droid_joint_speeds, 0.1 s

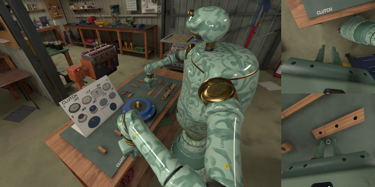R joints 16 68 -33 101 91 -91 -94, 359 -442 25, 0 0 -100, 58 81 0, 25. L joints 64 78 -62 127 122 -113 33, 347 349 208, 0 0 -100, -79 -62 0, 21. Torso joints 417. Base. Camera 249 629 750, 16 -79 -59, -99 -14 -7

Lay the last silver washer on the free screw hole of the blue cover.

[0.00, 0.00, 0.00, 0.00, 0.00, 0.00, 0.00, 0.77, 0.00, 0.00, 0.00, 0.00, 0.00, 0.00, 0.00, 0.81, 0.000, 0.000, 0.000, 0.00]
